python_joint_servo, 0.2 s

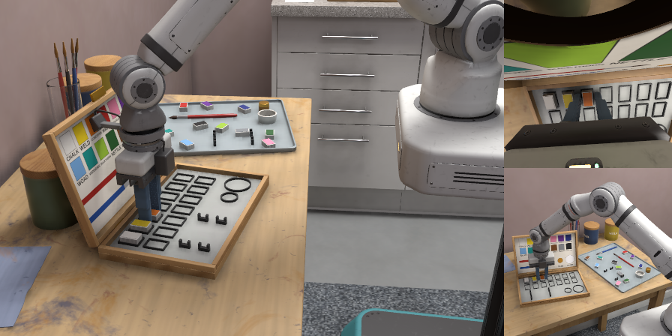R joints -35 52 80 0 47 42, 583 365 28, 0 0 -100, -12 -99 0, 26. Torso joints 541. Base. Camera 256 1203 562, 16 -87 -46, -98 -18 -1
arm.servo_j([-0.611, 0.916, 1.401, -0.006, 0.823, 0.737])
arm.gripper.move(0.026)
torso.move(0.541)
base.move(0.000, 0.000, 0.000)

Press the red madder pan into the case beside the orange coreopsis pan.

arm.servo_j([-0.611, 0.910, 1.398, -0.006, 0.834, 0.737])
arm.gripper.move(0.033)
